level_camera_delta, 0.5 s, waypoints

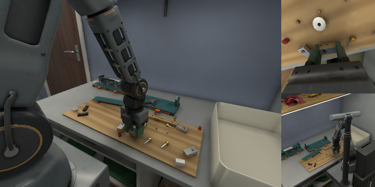R -21 342 398, 0 100 0, 78 0 -63, 44. Base. Camera 377, 0 41 91, 100 -1 0

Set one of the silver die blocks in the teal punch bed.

R536467582501432500493 B500500500
